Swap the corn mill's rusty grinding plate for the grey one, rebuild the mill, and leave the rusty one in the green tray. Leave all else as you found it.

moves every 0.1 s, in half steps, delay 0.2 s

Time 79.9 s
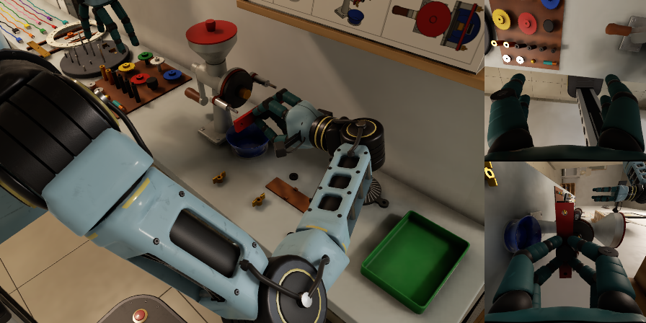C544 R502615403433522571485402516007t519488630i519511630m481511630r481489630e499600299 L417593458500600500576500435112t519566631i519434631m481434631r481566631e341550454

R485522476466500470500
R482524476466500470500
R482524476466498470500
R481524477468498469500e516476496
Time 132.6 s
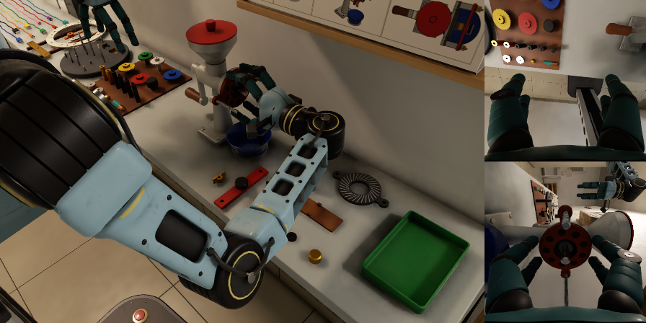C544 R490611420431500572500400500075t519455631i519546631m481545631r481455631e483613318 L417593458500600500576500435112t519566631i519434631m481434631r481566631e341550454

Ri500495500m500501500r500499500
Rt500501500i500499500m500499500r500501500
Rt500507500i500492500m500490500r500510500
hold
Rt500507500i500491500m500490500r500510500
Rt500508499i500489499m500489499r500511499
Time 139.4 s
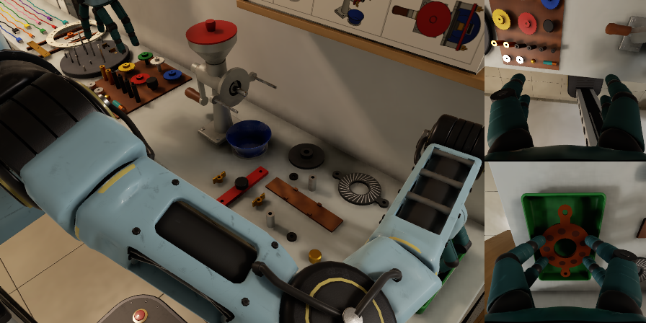C544 R560639338500600500431500573056t519464631i519536631m481536631r481464631e508578281 L417593458500600500576500435112t519566631i519434631m481434631r481566631e341550454

R498514497t499512498i500481496m500481496r500519496
Rt499503500i500494500m500494500r500506500
Rt500496500i500503500m500503500r500496500
Rt500495500i500505500m500505500r500495500
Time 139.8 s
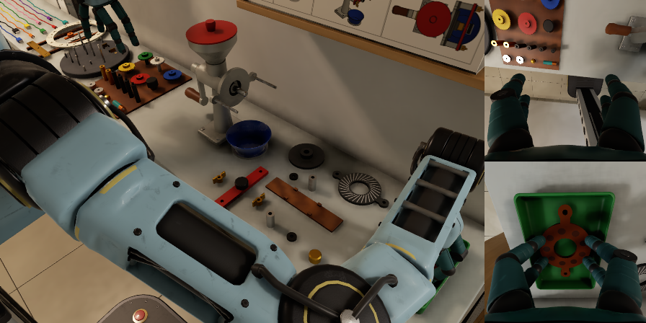C544 R560643337500600500431500573056t519464631i519536631m481536631r481464631e508580281 L417593458500600500576500435112t519566631i519434631m481434631r481566631e341550454

Rt500494500m500506500r500494500
Rt500497500i500505500
Ri500504500r500498500
Rt500501500i500502500m500501500
Ri500499500m500499500r500501500
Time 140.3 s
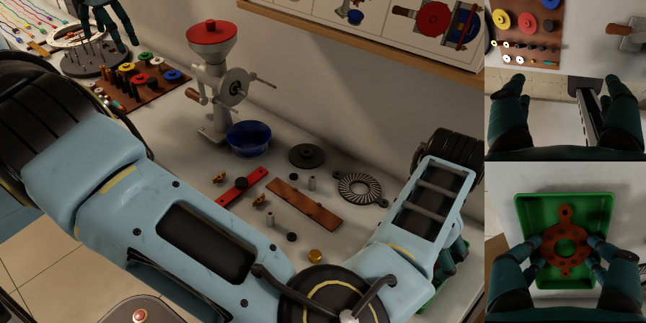C544 R560643337500600500431500573066t519459631i519541631m481541631r481459631e508580282 L417593458500600500576500435112t519566631i519434631m481434631r481566631e341550454

Ri500499500
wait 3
R499500498
hold
R499500498
R499500498
hold
Ri500499500
hold
R499498498e498508504
R499484498m500499500
R497468500t500495500i500504500m500504500r500495500
R490452510500500497500i500505500m500505500
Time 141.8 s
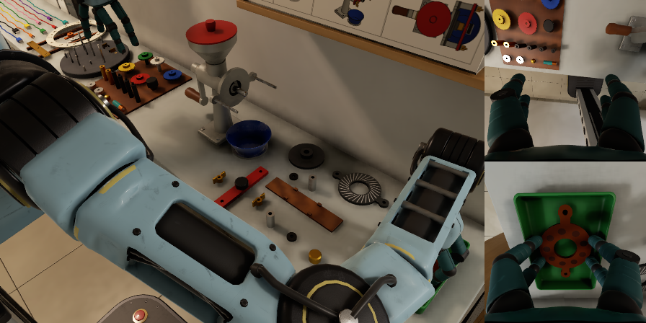C544 R560643337500600500431500573065t519460631i519541631m481541631r481459631e508580282 L417593458500600500576500435112t519566631i519434631m481434631r481566631e341550454

R475448523501500494500
R455460550500500490500
R437480577501502487500
R432502598501502487500
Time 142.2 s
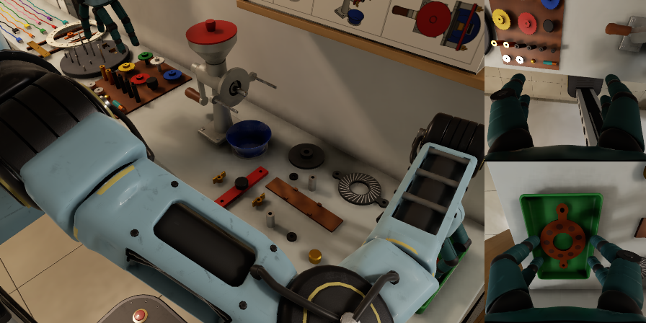C544 R559636339502600500432501573073t519455631i519545631m481545631r481455631e508578280 L417593458500600500576500435112t519566631i519434631m481434631r481566631e341550454

R439518610501502487500
R458528616499502496500
R478532620500502503500
R497524613501500512500
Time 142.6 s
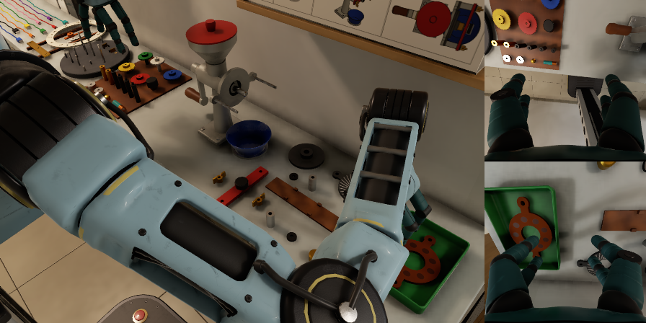C544 R548635354510600500433507574075t519455631i519546631m481546631r481455631e508583286 L417593458500600500576500435112t519566631i519434631m481434631r481566631e341550454

R509514597502500513500
R513508572502500513500
R512506548503500510500
R506504525
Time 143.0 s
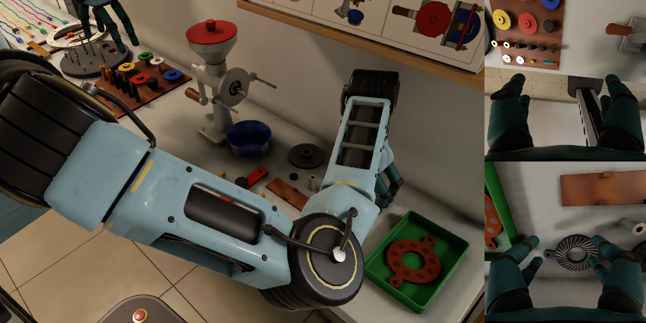C544 R546640374505600499433504574075t519455631i519546631m481546631r481455631e509591307 L417593458500600500576500435112t519566631i519434631m481434631r481566631e341550454

hold
R500500500
hold
hold
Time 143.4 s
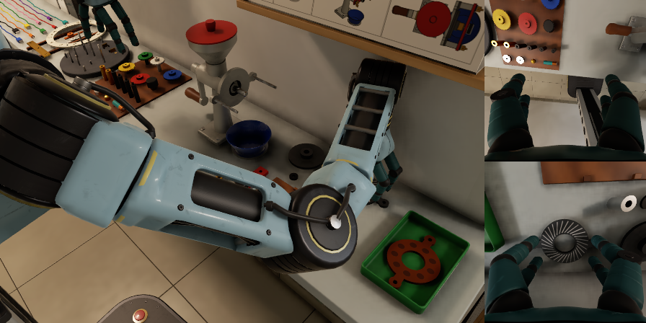C544 R548641381500600500433500574075t519455631i519546631m481546631r481455631e510591315 L417593458500600500576500435112t519566631i519434631m481434631r481566631e341550454

hold
hold
R500500497
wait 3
R498506497
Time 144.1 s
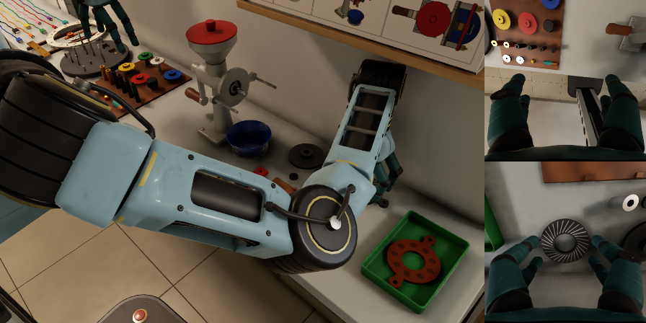C544 R548641381500600500433500574075t519455631i519546631m481546631r481455631e510591315 L417593458500600500576500435112t519566631i519434631m481434631r481566631e341550454

R495512496
R494516495
R495516496
R496512495
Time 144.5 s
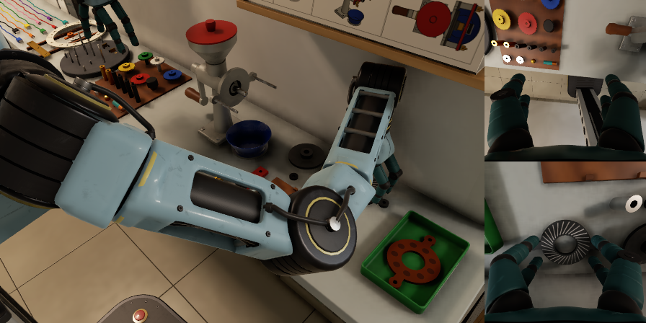C544 R548642381500600500433500574075t519455631i519546631m481546631r481455631e509591314 L417593458500600500576500435112t519566631i519434631m481434631r481566631e341550454

hold
hold
Rt500506500i500495500m500495500r500505500
hold
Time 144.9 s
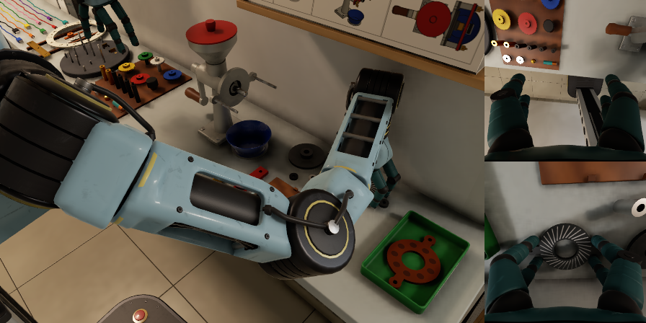C544 R548645380500600500433500574075t519455631i519546631m481546631r481455631e509592314 L417593458500600500576500435112t519566631i519434631m481434631r481566631e341550454

Ri500495500
Ri500495500m500495500r500505500
Rt500505500i500491500m500491500r500509500
Rt500507500i500490500m500489500r500510500
Rm500491500
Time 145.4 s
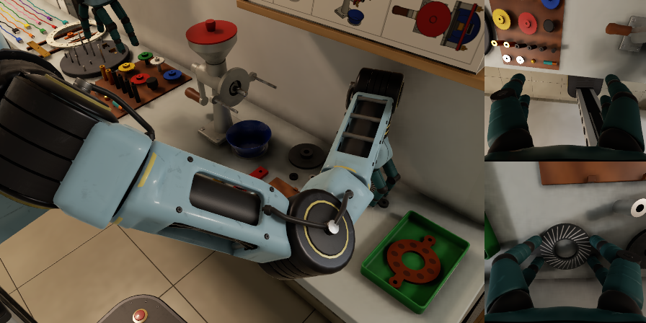C544 R547645380500600500433500574068t519459631i519543631m481544631r481457631e509592314 L417593458500600500576500435112t519566631i519434631m481434631r481566631e341550454

Rt500508499i500489499m500489499r500511499
Rt500509499i500488498m500488498r500512498
Rt500509499i500487498m500487498r500513498
Rt500510499i500486498m500486498r500514498
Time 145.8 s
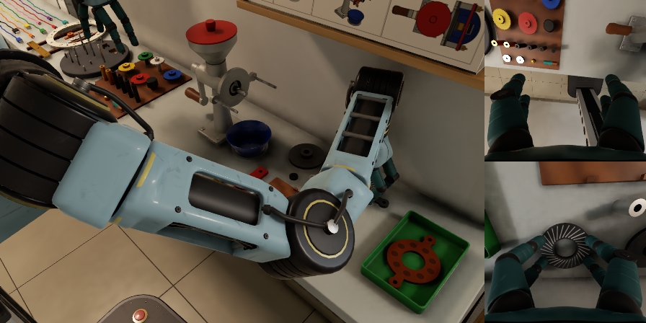C544 R547644380500600500433500574056t519464631i519536631m481536631r481464631e509592314 L416593458500600500576500435112t519566631i519434631m481434631r481566631e341550454

Rt500511499i500484498m500484498r500516498
Rt500512498i500483497m500483497r500517497
Rt500513498i500481497m500481497r500518497
Rt500514498i500480497m500480497r500520497
Rt500515498i500478496m500478496r500521496
R499502498t500516497i500477495m500477495r500523495
R499498498t500517497i500475495m500476495r500524495
R497490500501502502500i500474495m500474495r500525495
R494482499501506509500t500518496i500473494m500473494r500526494
R487474499503514518500
R479474498503520525500
R472476498503524532500
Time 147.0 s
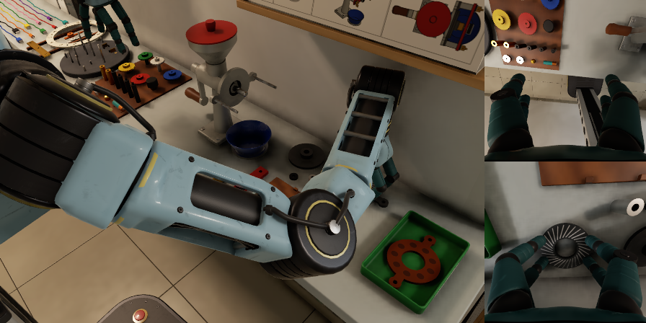C544 R547643380499600500434499575056t519465631i519537631m481537631r481464631e509591314 L417593458500600500576500435112t519566631i519434631m481434631r481566631e341550454

R468478501505526534500
R465480503504528536500
R464480504506528535500
R464480504504528536500e501498504
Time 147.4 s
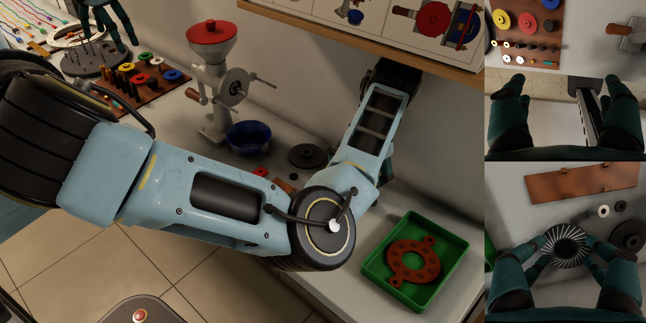C544 R543639380481598504446487583055t519465631i519537631m481537631r481464631e509591315 L417593458500600500576500435112t519566631i519434631m481434631r481566631e341550454

R465478506504526536500e504494502
R464476509504526536500e509490499
R465476510504526536500e508490497
R467474512504526536500e506490495
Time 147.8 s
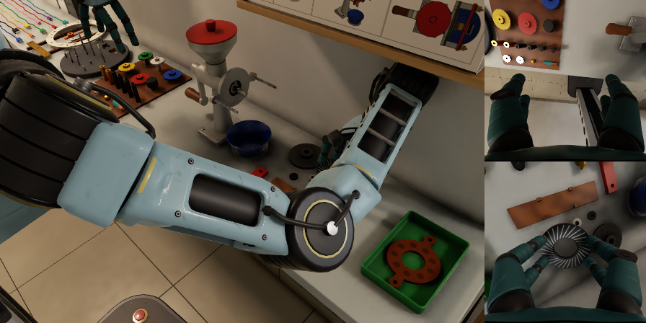C544 R536636382462592511465475590055t519465631i519537631m481537631r481464631e509591316 L417593458500600500576500435112t519566631i519434631m481434631r481566631e341550454

R468472513504526536500e506490495
R466472515502526538500e505492496
R467472516502524538500e502498499
R468470518502524538500
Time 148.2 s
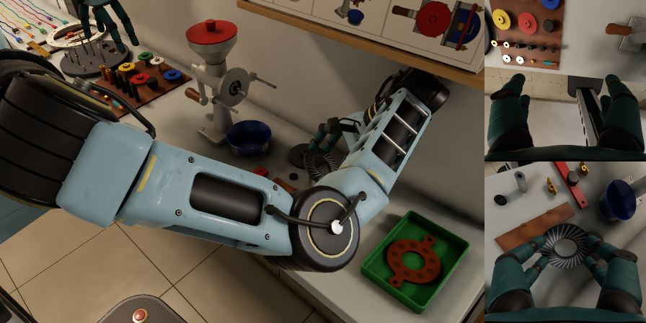C544 R531632384447583519484468593055t519465631i519537631m481537631r481464631e510590314 L417593458500600500576500435112t519566631i519434631m481434631r481566631e341550454

R470470519502524538500e499502498
R470470519502524538500e498504497
R471472518502524538500
R472470520504524539500
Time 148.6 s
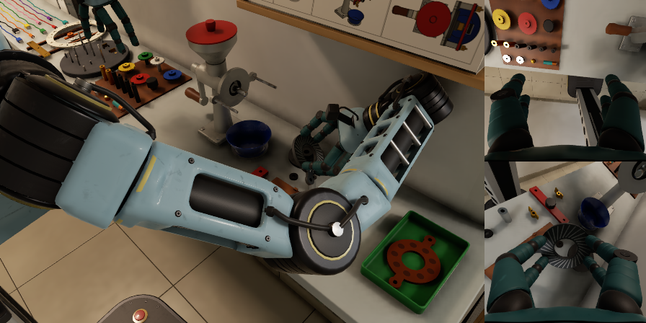C544 R524626388432567531508466594055t519465631i519537631m481537631r481464631e510590314 L417593458500600500576500435112t519566631i519434631m481434631r481566631e341550454

R472472520504524539500
R474472521504524539500
R472474520501524539500
R472476520501524539500
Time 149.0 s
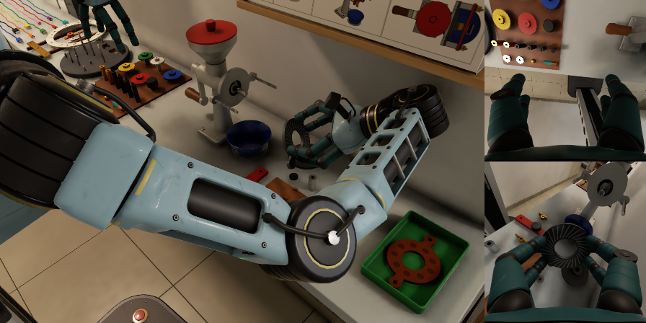C544 R519621392424549542530469590055t519465631i519537631m481537631r481464631e509592312 L417593458500600500576500435112t519566631i519434631m481434631r481566631e341550454

R471478521502522538500
R471478521504522539500
R470478524504524539500e480518480
R469480525504524539500e494500465
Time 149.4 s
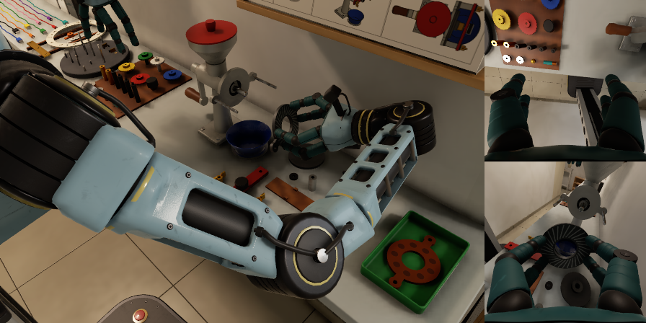C544 R515617396421533552547477585055t519465631i519537631m481537631r481464631e505597310 L417593458500600500576500435112t519566631i519434631m481434631r481566631e341550454

R467484526502524538500e506488457
R464488526501524536500e506486461
R466492525501520529500e501494474
R468496523502514520500e498498487
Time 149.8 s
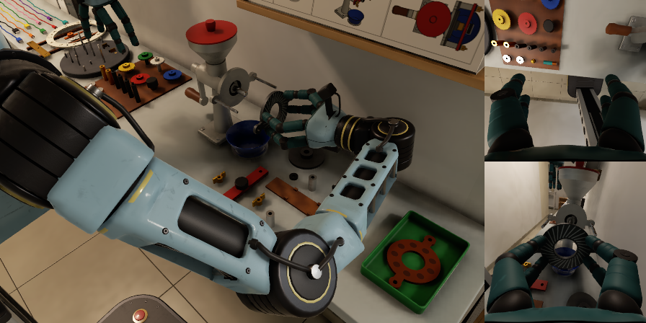C544 R509612401425511565564490576055t519465631i519537631m481537631r481465631e503598305 L417593458500600500576500435112t519566631i519434631m481434631r481566631e341550454

R477498516
hold
hold
R499498498500500500500
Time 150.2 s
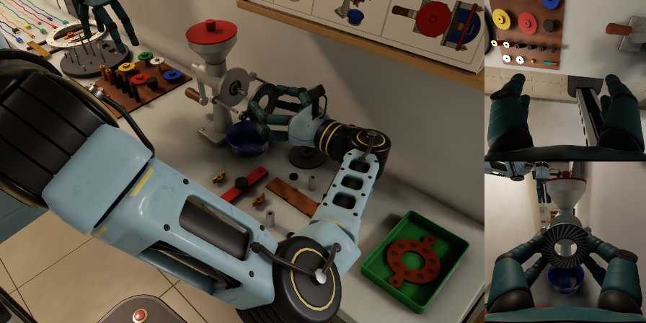C544 R504611405430501572572499570055t519465631i519537631m481537631r481465631e503597301 L417593458500600500576500435112t519566631i519434631m481434631r481566631e341550454

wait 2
R496498501
R491496504
R489496505
R491496504
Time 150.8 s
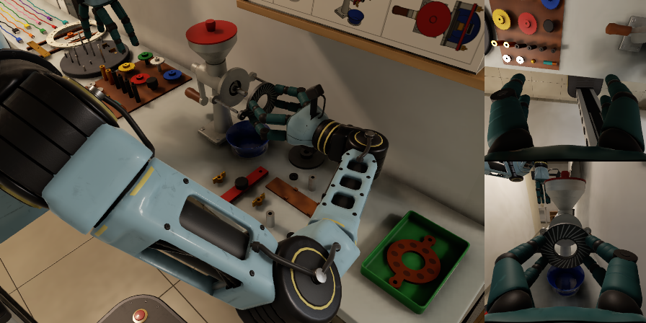C544 R504611406431500572572500569055t519465631i519537631m481537631r481465631e503597301 L417593458500600500576500435112t519566631i519434631m481434631r481566631e341550454

R492498506
R492498506
R492498506
R492498506
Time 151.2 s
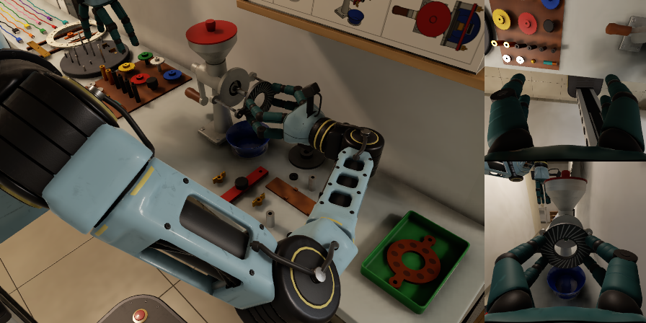C544 R502611407431500572572500569055t519465631i519537631m481537631r481465631e503597302 L417593458500600500576500435112t519566631i519434631m481434631r481566631e341550454

R494498505
hold
hold
hold
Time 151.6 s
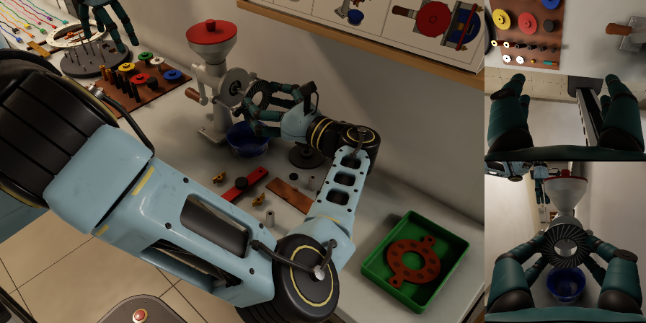C544 R501611409431500572572500569055t519465631i519537631m481537631r481464631e503598302 L417593458500600500576500435112t519566631i519434631m481434631r481566631e341550454

R489498508
R478498518e505498511
R468498531e506498515
R464498536e504498519
R462498537e502502523
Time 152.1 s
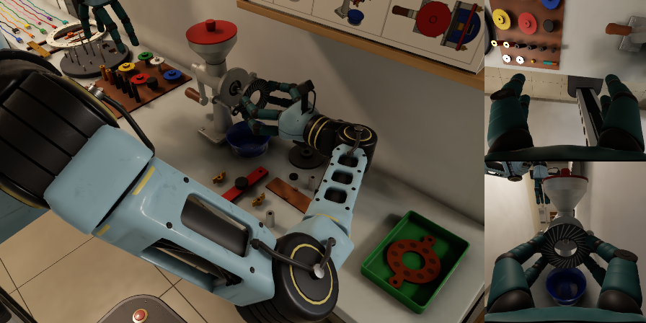C544 R499611410431500572572500569055t519465631i519537631m481537631r481465631e503598303 L417593458500600500576500435112t519566631i519434631m481434631r481566631e341550454

R463498534e502502523
R468498528e501502519
R475500520t499517497m500474494
R487500512t499511499i500481497m500482497r500518497
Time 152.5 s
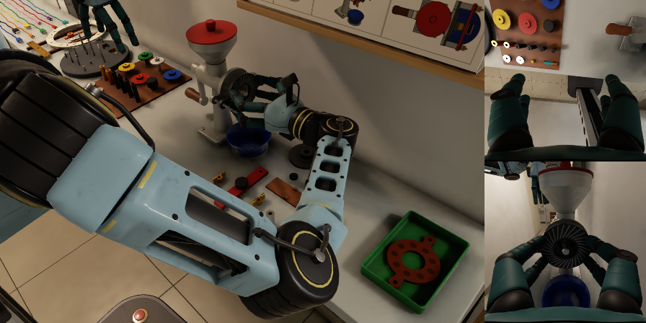C544 R494611416431500572572500569055t519465631i519537631m481537631r481465631e504598307 L417593458500600500576500435112t519566631i519434631m481434631r481566631e341550454

Rt499499500i500497500m500497500r500502500
Rt499490500i500508500m500508500r500491500
Rt500489500i500510500m500510500r500489500
Rt500489500i500512500m500511500r500487500
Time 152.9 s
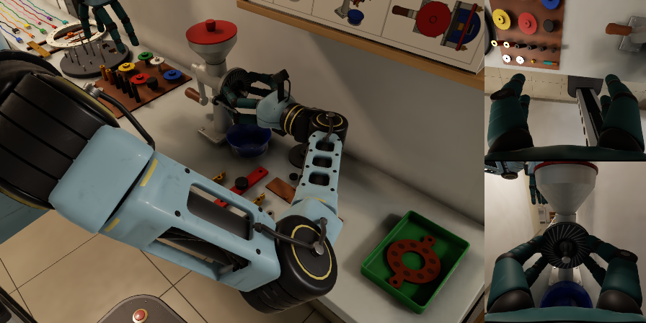C544 R490611420431500572572500569056t519465631i519537631m481537631r481464631e504598309 L417593458500600500576500435112t519566631i519434631m481434631r481566631e341550454

Rt500496501i500509500m500509500
Rt500499500i500503500m500504500r500498500
Rt500501500i500499500m500500499r500501500
Rm500498500
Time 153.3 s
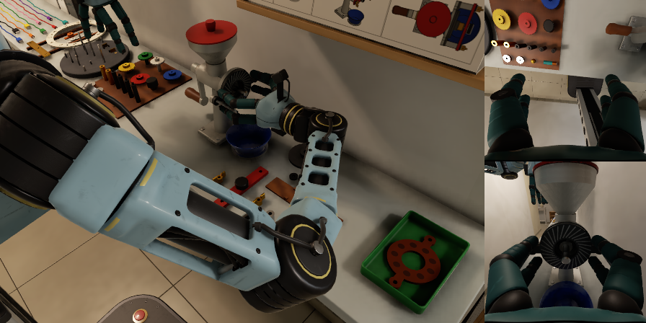C544 R490611420431500572572500569076t519454631i519546631m481546631r481454631e504598309 L417593458500600500576500435112t519566631i519434631m481434631r481566631e341550454

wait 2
R508498487e508490494
R520498476e516480484
R534498461
R542500452
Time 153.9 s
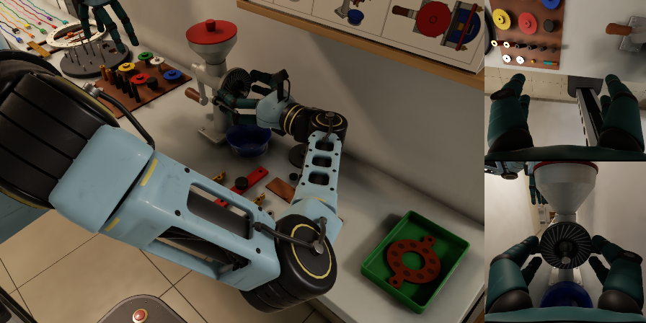C544 R490611420431500572572500569076t519454631i519546631m481546631r481454631e504598308 L417593458500600500576500435112t519566631i519434631m481434631r481566631e341550454

R547500446
R549500445500498497500t500504500i500495500m500496500r500505500
R542498455499488481500t500505500i500493500m500493500r500507500
R534500468499478464500t500503500i500496500m500496500r500504500
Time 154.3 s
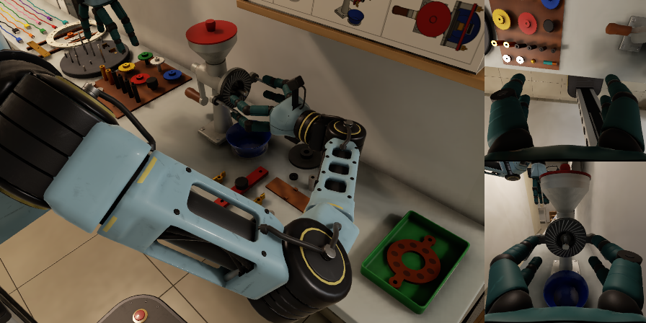C544 R497611412431500572572500569076t519454631i519546631m481546631r481454631e506594303 L417593458500600500576500435112t519566631i519434631m481434631r481566631e341550454

R526502481498468452500t500506500i500491500m500491500r500509500
R521508488497466448500t500501500i500501500m500501500r500499500
R517514490496466446500t500499500i500501500m500501500r500499500
R515520489495466445500
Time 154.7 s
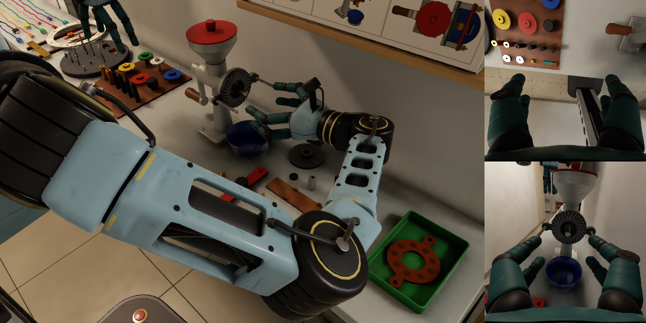C544 R504612406426510567566491574067t519458631i519541631m481541631r481459631e510589304 L417593458500600500576500435112t519566631i519434631m481434631r481566631e341550454

R513524488495466445500i500502500
R512530489493466446500
R513534491493468446500
R511538492495466445500
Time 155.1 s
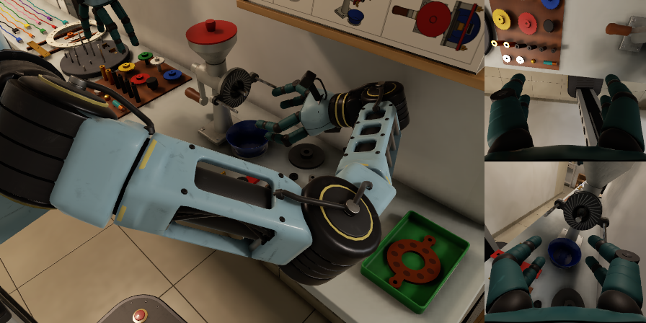C544 R507616404422540548540473588067t519458631i519541631m481541631r481459631e514584310 L417593458500600500576500435112t519566631i519434631m481434631r481566631e341550454

R513542493496466446500
R511544495496464446500
R513544498494464447500
R516544501494464447500
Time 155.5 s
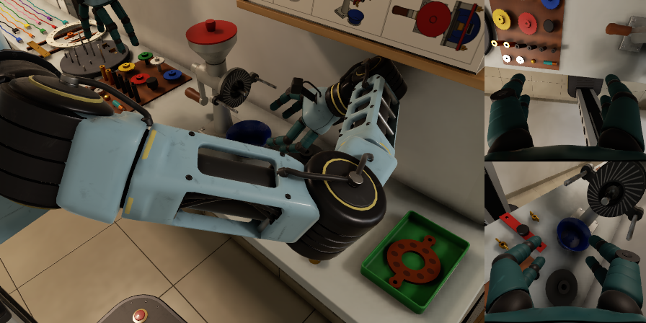C544 R510623402431565531511467594067t519458631i519542631m481541631r481459631e516580316 L417593458500600500576500435112t519566631i519434631m481434631r481566631e341550454

R518542504495464449500
R522538506497462448500
R524532510497460448500
R528528512497460451500
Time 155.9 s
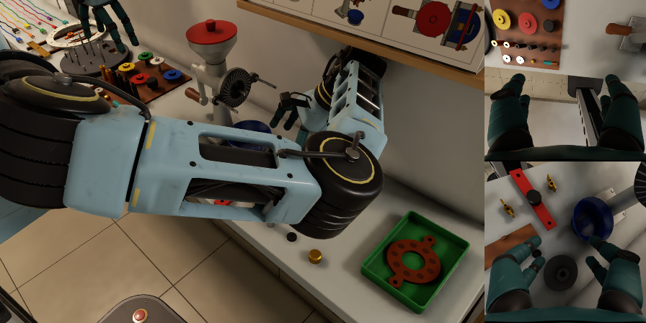C544 R513631402447583517484470594067t519458631i519542631m481541631r481459631e516578321 L417593458500600500576500435112t519566631i519434631m481434631r481566631e341550454

R531520515497460451500
R531516515497460451500
R526510516497462455500
R522508514496466461500
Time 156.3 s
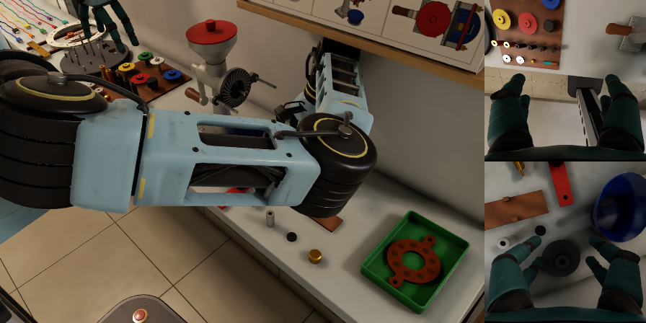C544 R519638404475597504451483585067t519458631i519542631m481541631r481459631e516576327 L417593458500600500576500435112t519566631i519434631m481434631r481566631e341550454

R513504508499478474500
hold
hold
hold
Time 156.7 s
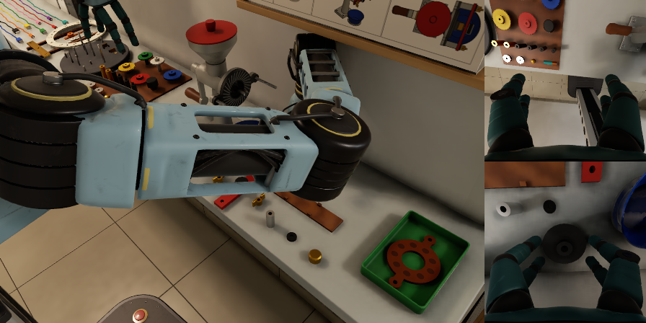C544 R524640407498600499432499573067t519458631i519542631m481541631r481459631e515575331 L417593458500600500576500435112t519566631i519434631m481434631r481566631e341550454

hold
R499510498
R499520498
R499526498
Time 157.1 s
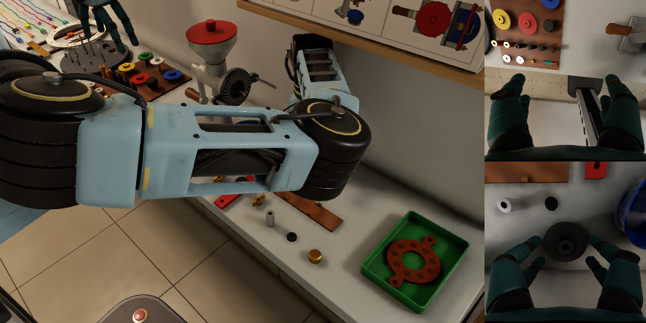C544 R524640407500600500431500572067t519458631i519542631m481541631r481459631e515575331 L417593458500600500576500435112t519566631i519434631m481434631r481566631e341550454

R499524498
R499516498
hold
hold
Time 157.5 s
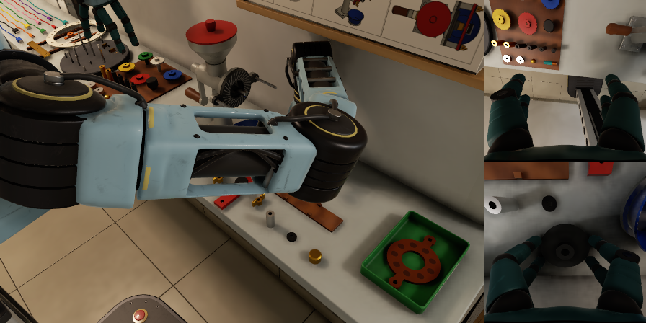C544 R524644407500600500431500572067t519458631i519542631m481541631r481459631e515576332 L417593458500600500576500435112t519566631i519434631m481434631r481566631e341550454

Ri500495500
hold
Rt500501500i500499500m500499500r500501500
Rt500507500i500492500m500490500r500510500
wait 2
Ri500492499
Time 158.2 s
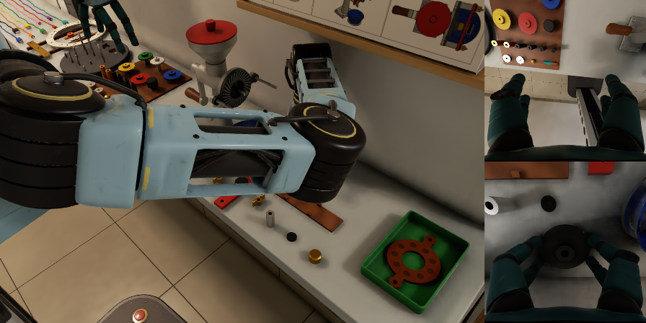C544 R524645407500600500431500572064t519460631i519540631m481540631r481459631e515576332 L417593458500600500576500435112t519566631i519434631m481434631r481566631e341550454

Rt500507500i500489499m500489499r500511499
Rt500508499i500488498m500488498r500512498
Rt500509499i500488498m500487498r500514498
Rt500509499i500487498m500486498r500515498
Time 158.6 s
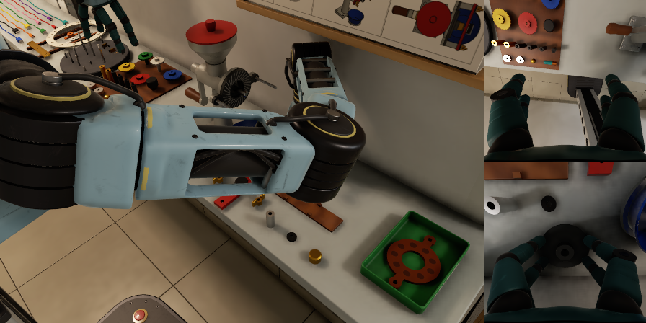C544 R524644407500600500431500572053t519465631i519534631m481534631r481465631e515576332 L416593458500600500576500435112t519566631i519434631m481434631r481566631e341550454

Rt500510499i500485498m500485498r500516498
Rt500511498i500484497m500483497r500517497
Rt500512498i500482497m500482497r500519497
Rt500513498i500481496m500481496r500520496
Rt500514498i500479496m500479496r500522496
R500504497t500515497i500478495m500478495r500523495
R500498497i500477495m500476495r500524495
R500492497501500502500t500516497i500475494m500475494r500526494
R498482497507500507500
R492472496518500514500
R488470494526500523500
